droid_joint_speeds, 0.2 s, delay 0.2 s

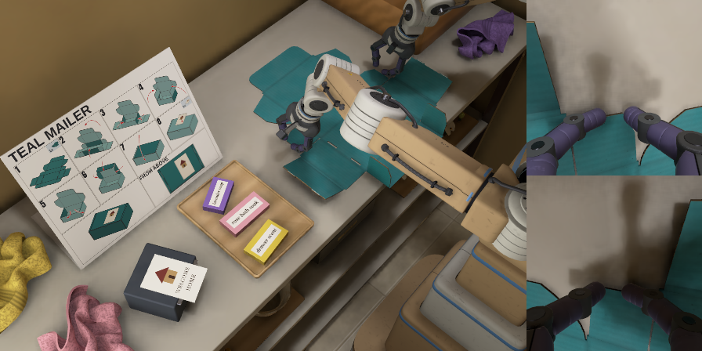R joints 92 6 -122 54 -54 5 -36, 570 -187 20, 30 -1 -95, -95 0 -30, 14, tips 0 -16 146, 0 14 147. L joints 92 3 -124 50 -53 7 -36, 578 176 19, 31 0 -95, 95 -1 31, 15, tips 0 17 146, 0 -15 146. Torso joints 536. Base. Camera 6 889 1150, 39 -43 -81, -73 -69 1

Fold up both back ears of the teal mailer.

[0.11, 0.03, 0.05, 0.11, -0.09, 0.00, 0.04, 0.87, 0.000, 0.000, 0.000, 0.000, 0.000, 0.000, 0.11, 0.02, 0.05, 0.09, -0.09, 0.01, 0.03, 0.87, 0.000, 0.000, 0.000, 0.000, 0.000, 0.000, 0.000, 0.000, 0.000, 0.00]
